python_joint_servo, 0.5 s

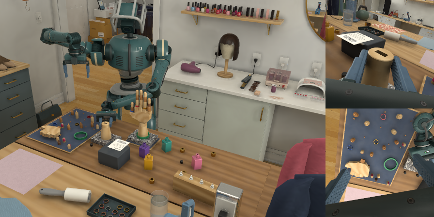R joints 138 57 -117 107 -63 97 -135, 401 -282 320, 0 0 -100, 0 100 0, 110. L joints 59 -11 -99 63 -27 -84 -75, 583 -113 102, 100 7 -2, 7 -100 -1, 42. Torso joints 437. Base. Camera 2094 99 960, -89 6 -45, 5 100 3
right.servo_j([2.407, 0.999, -2.043, 1.864, -1.092, 1.695, -2.351])
right.gripper.move(0.110)
left.servo_j([1.034, -0.186, -1.731, 1.102, -0.468, -1.460, -1.314])
left.gripper.move(0.042)
torso.move(0.437)
base.move(0.000, 0.000, 0.000)

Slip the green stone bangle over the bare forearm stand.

right.servo_j([2.407, 0.999, -2.043, 1.863, -1.091, 1.696, -2.351])
left.servo_j([1.031, -0.184, -1.729, 1.105, -0.460, -1.458, -1.316])
left.gripper.move(0.080)
